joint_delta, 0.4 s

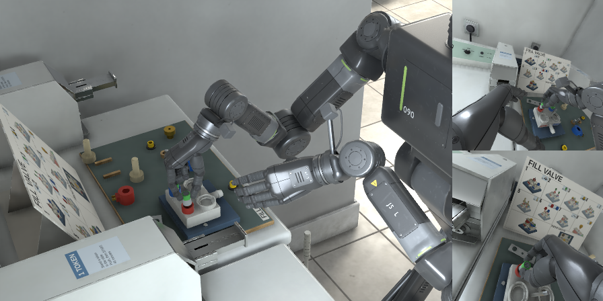R joints 37 15 -14 106 14 -100 38, 537 -186 107, 6 21 -98, 96 -27 0, 5, tips 15 34 124, 16 62 126, 7 45 63, -10 43 55, -22 42 51. L joints 57 32 -56 127 36 -67 106, 429 -43 215, 7 -82 -57, -100 -8 0, 96, tips 15 12 123, 21 -106 124, 4 -106 125, -13 -107 122, -28 -104 102. Torso joints 375. Base. Camera 1008 991 1141, -35 -73 -59, -89 46 -3

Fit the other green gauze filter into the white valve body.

R485501499496497519500495t501511497i501489497m500500500r500500500l500500500 L500500500499500500500500 B500500500
